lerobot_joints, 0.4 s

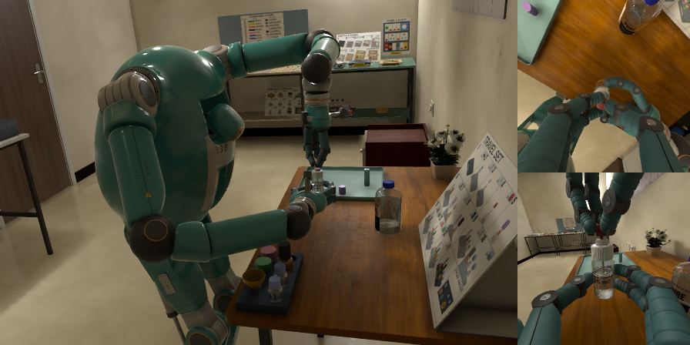R joints 31 42 -39 98 134 -46 -1, 393 -9 135, 1 100 -6, 100 -1 -1, 24, tips 0 -21 145, 12 21 146, -12 21 146. L joints 102 38 -79 104 96 -82 -147, 397 -2 209, -2 -3 -100, 60 -80 2, 0, tips 0 9 144, 12 -7 146, -12 -9 146. Torso joints 472. Base. Camera 627 -1092 587, -32 88 -34, 95 31 -8
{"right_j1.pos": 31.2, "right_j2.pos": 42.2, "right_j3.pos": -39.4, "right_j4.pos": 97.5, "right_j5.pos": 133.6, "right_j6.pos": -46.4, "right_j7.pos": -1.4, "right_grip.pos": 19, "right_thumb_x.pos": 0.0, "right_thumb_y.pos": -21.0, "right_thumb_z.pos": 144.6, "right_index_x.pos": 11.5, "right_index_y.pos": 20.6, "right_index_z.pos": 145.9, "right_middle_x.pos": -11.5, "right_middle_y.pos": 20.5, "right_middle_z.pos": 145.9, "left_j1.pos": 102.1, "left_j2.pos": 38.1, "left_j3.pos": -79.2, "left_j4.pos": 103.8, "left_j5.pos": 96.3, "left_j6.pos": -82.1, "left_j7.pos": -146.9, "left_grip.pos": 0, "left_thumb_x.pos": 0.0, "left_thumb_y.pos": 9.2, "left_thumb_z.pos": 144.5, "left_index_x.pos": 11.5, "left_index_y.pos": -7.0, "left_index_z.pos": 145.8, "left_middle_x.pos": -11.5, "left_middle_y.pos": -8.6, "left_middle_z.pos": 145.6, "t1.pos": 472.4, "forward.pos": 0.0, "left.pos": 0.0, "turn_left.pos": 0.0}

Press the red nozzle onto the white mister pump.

{"right_j1.pos": 31.2, "right_j2.pos": 42.3, "right_j3.pos": -39.4, "right_j4.pos": 97.8, "right_j5.pos": 133.7, "right_j6.pos": -46.4, "right_j7.pos": -1.4, "right_grip.pos": 8, "right_thumb_x.pos": 0.0, "right_thumb_y.pos": 6.7, "right_thumb_z.pos": 130.9, "right_index_x.pos": 11.5, "right_index_y.pos": -2.2, "right_index_z.pos": 137.1, "right_middle_x.pos": -11.5, "right_middle_y.pos": -2.2, "right_middle_z.pos": 137.1, "left_j1.pos": 101.4, "left_j2.pos": 37.9, "left_j3.pos": -79.8, "left_j4.pos": 104.0, "left_j5.pos": 95.4, "left_j6.pos": -81.6, "left_j7.pos": -146.7, "left_grip.pos": 0, "left_thumb_x.pos": 0.0, "left_thumb_y.pos": 4.1, "left_thumb_z.pos": 142.8, "left_index_x.pos": 11.5, "left_index_y.pos": -3.2, "left_index_z.pos": 144.6, "left_middle_x.pos": -11.5, "left_middle_y.pos": -4.7, "left_middle_z.pos": 144.4, "t1.pos": 472.4, "forward.pos": 0.1, "left.pos": 0.0, "turn_left.pos": 0.0}
